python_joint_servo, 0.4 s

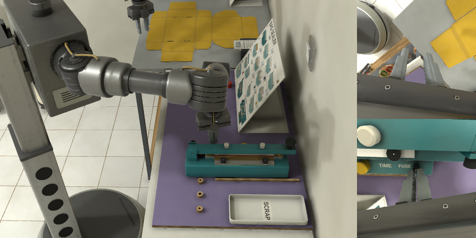R joints 96 51 -119 112 -65 -5 -104, 452 -359 893, 1 2 -100, -96 29 0, 5. L joints -61 143 40 107 -54 13 70, 510 341 985, 0 0 -100, 99 11 0, 28. Torso joints 778. Base. Camera -142 -1332 1973, 33 69 -65, 88 -47 -6
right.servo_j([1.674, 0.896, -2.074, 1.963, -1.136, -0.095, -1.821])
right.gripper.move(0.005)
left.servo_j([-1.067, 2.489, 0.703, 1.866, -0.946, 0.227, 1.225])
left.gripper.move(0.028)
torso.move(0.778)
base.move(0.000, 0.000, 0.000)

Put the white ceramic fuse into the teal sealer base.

right.servo_j([1.638, 0.889, -2.078, 1.940, -1.111, -0.116, -1.837])
right.gripper.move(0.000)
